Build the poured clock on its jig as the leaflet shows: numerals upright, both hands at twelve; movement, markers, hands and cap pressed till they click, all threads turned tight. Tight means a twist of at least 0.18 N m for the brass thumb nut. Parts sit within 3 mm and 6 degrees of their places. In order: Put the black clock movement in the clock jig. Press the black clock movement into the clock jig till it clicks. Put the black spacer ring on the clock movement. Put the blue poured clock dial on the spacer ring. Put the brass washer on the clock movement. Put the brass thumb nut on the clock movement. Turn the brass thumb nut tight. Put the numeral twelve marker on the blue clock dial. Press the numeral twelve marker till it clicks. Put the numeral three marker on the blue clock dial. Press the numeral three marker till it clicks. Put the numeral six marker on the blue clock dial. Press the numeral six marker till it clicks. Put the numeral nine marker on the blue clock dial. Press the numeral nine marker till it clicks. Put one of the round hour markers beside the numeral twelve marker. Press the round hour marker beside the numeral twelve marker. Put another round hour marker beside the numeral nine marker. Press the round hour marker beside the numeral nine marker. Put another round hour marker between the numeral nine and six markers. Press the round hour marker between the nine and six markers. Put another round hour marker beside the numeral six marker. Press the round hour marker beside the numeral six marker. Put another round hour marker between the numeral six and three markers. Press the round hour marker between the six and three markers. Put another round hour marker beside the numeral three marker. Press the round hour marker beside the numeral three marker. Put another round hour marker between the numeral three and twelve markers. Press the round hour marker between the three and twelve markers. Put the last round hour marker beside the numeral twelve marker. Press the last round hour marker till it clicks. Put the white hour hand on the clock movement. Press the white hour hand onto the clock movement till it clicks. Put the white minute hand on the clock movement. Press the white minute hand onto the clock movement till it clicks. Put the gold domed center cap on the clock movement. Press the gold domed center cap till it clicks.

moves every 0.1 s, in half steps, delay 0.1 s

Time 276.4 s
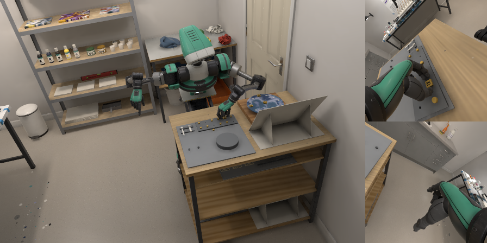C536 R400770661500600500486500401070t515488623i516602625m506544574r490540566l478539560e371764752 L537806668500600500598500520029t515475624i524431625m506431625r490460566l479461560e608783733

L500508500
L500506500
L500500500
hold
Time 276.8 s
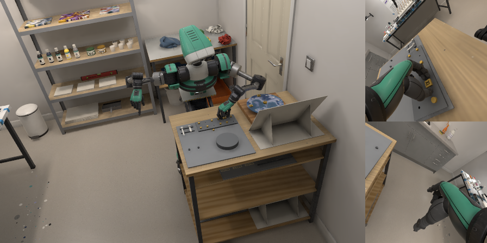C536 R400769662500600500486500401070t515488623i516602625m506544574r490540566l478539560e371764752 L537806668500600500598500520028t515475624i524432625m506431625r490460566l479461560e609783734

hold
Li500499501
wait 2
L500500500t500496500i500504500m500504500
Li500506500
Lm500504500
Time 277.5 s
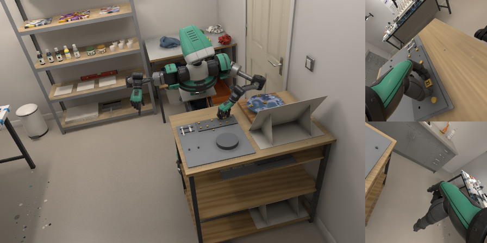C536 R400770661500600500486500401070t515488623i516602625m506544574r490540566l478539560e371764752 L537806668500600500598500520027t515474624i524432626m506432625r490460566l479461560e609783734

Lt500497500i500506499m500504500
Lt500497500i500506499m500504500
Lt500501500i500502500m500505500
Lt500498500m500501500
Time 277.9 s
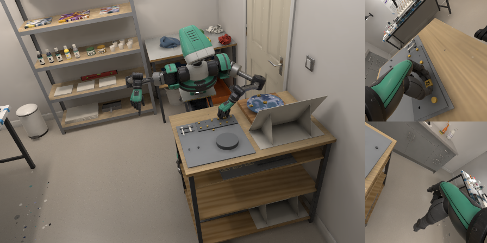C536 R400770661500600500486500401070t515488623i516602625m506544574r490540566l478539560e371764752 L537806668500600500598500520018t515471624i524438625m506437625r490460566l479461560e609783734

Lt501493498i499503499m500502499r500500498l500500498
Lt501487497i499505498m500504498r500500497
Lt501487497i499506498l501500497
Lt501487497i499507498m500506498r500500497l501499497
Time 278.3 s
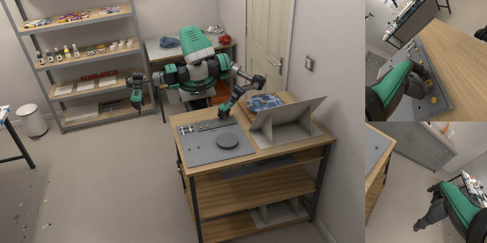C536 R400770661500600500486500401070t515488623i516602625m506544574r490540566l478539560e371764752 L537806668500600500598500520016t515470624i524439625m506438625r490460564l479461558e609783734

Li499508498r500500497
Lr500500497l500500498
Lr500500497l500500498
hold
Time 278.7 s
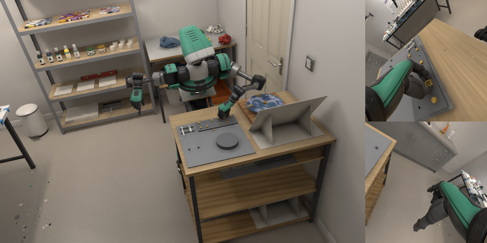C536 R400770661500600500486500401070t515488623i516602625m506544574r490540566l478539560e371764752 L537806668500600500598500520016t515470624i524439626m507438625r491460560l479460555e609783734

L500496500m499506497r500499497l500499498
L500490500
L500476500
L500462500m500505498r499499499l500499498
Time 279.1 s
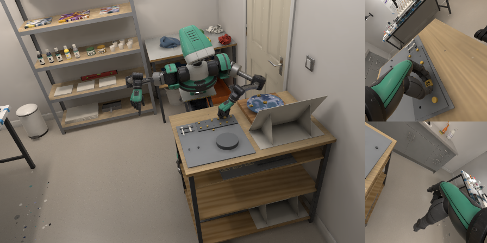C536 R400770661500600500486500401070t515488623i516602625m506544574r490540566l478539560e371764752 L537805668500600500598500520016t515470624i524439626m506439625r491459557l479459553e608783733

L502444501
L504424502
L520416505t501487496i499506498r500499499
L551426513
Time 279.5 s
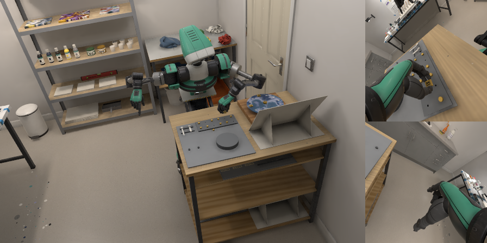C536 R400770661500600500486500401070t515488623i516602625m506544574r490540566l478539560e371764752 L538792668500600500598500520016t515470624i524440626m506438625r490458557l478459551e608779731

L582450519
L600476523e538486551
L605494525e539490558
L607500526e534492558
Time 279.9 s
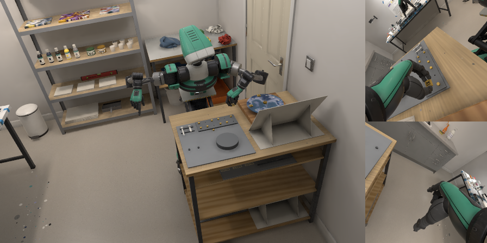C536 R400770661500600500486500401070t515488623i516602625m506544574r490540566l478539560e371764752 L558783673500600499598500520016t515470624i524439626m506438625r490458556l478459551e615774740

L606500523e527494555
L606498523e523492550
L605500525e520490547
L607500526e516490541
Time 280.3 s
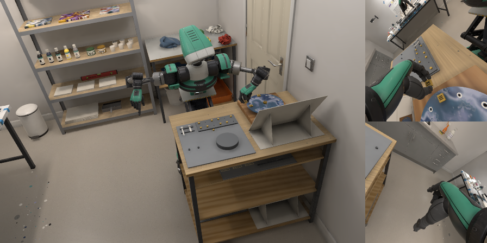C536 R400770661500600500486500401070t515488623i516602625m506544574r490540566l478539560e371764752 L578783677500600499598500520016t515470624i524439626m506438625r490458556l478459551e620773748

L608498524e512490536
L606498523e509488528
L605500525
L605500525
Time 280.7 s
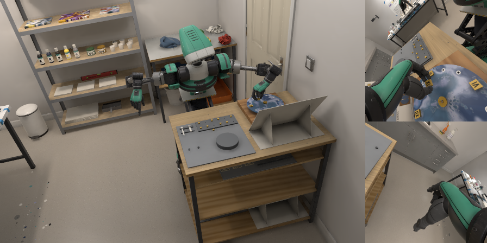C536 R400769661500600500486500401070t515488623i516602625m506544574r490540566l478539560e371764752 L600783681500600500598500520016t515470624i524439626m506438625r490458556l478459551e623771756

L606500523
L606500523500500500500
L602506524
L594518522e501486494
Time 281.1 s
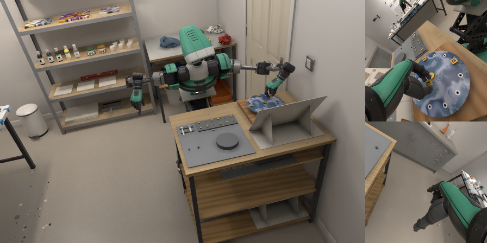C536 R400770661500600500486500401070t515488623i516602625m506544574r490540566l478539560e371764752 L623783686499600499598501520016t515470624i524439626m506438625r490458556l478459551e623769759

L574530517e503486495
L542536509e503492504
L514532502
L503518499
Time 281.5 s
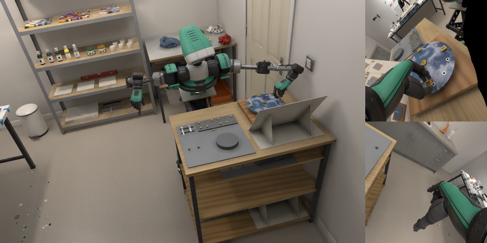C536 R400770661500600500486500401070t515488623i516602625m506544574r490540566l478539560e371764752 L636790689500600500598500520016t515470624i524439626m506438625r490458556l478459551e623767758

L500506500
hold
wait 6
L498500499500498500500
L495502502500494500500
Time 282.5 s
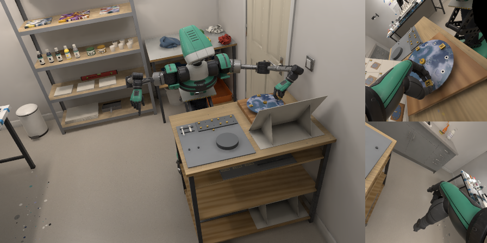C536 R400770661500600500486500401070t515488623i516602625m506544574r490540566l478539560e371764752 L636791689500600500598500520016t515470624i524439626m506438625r490458556l478459551e624767759

L492504503500492500500
L496502505500494500500
hold
L500504500
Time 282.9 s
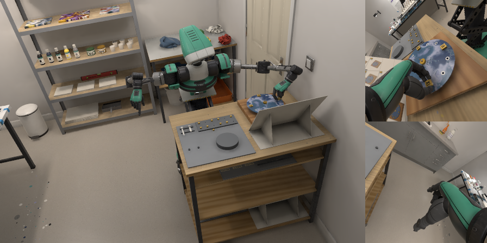C536 R400770661500600500486500401070t515488623i516602625m506544574r490540566l478539560e371764752 L635792689500600500597500524016t515470624i524439626m506438625r490458556l478459551e624768762

L500508500
L500510500
L500510500
L500510500
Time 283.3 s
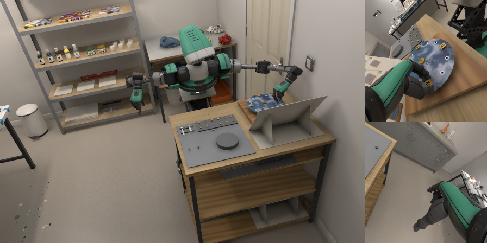C536 R400770661500600500486500401070t515488623i516602625m506544574r490540566l478539560e371764752 L635793689500600500597500524016t515470624i524439626m506438625r490458556l478459551e624768762

L500510500
hold
L500500500
hold
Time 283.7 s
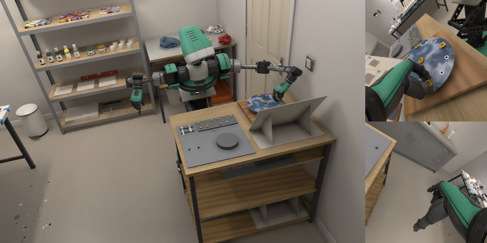C536 R399770662500600500486500401070t515488623i516602625m506544574r490540566l478539560e371764752 L635795689500600500597500524016t515470624i524440625m506438625r490458556l478459551e624768762

L500500500
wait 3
Lt502488497m500504499r500499500
Lt501495499i499503499m500502500
Lt500501500i500499500m500500499r500501500
Lt500501500i500499500m500499500r500501500
Lt500501500i500498500m500498500
